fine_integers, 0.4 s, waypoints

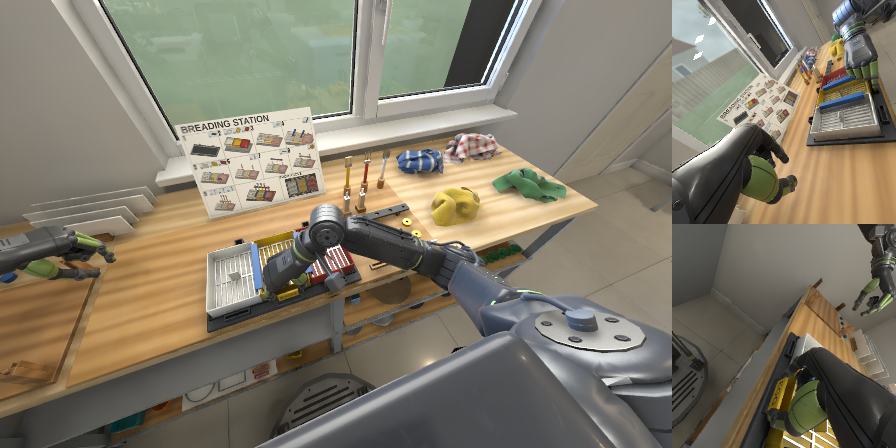R 352 0 863, 4 1 -100, 0 100 1, 28, tips 15 18 124, 15 77 126, 6 45 63, -10 43 55, -22 42 51. L 482 336 979, 14 -22 -97, -56 79 -26, 9, tips 15 -30 125, 16 -64 125, 6 -43 74, -10 -40 66, -21 -39 60. Base. Camera 95 -25 1372, 62 -23 -75, -35 -94 0
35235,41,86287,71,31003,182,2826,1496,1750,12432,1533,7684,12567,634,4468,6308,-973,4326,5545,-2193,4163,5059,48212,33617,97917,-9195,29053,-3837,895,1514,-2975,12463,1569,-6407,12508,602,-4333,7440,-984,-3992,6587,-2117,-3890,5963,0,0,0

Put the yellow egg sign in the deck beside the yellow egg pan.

35215,36,86204,64,31013,195,3011,1508,1530,12432,1556,7913,12572,636,4476,6310,-982,4350,5527,-2158,4165,5059,48223,33616,97898,-9198,29058,-3831,880,1516,-2979,12466,1556,-6379,12504,568,-4381,7383,-988,-3999,6585,-2091,-3882,5968,2,-8,-1
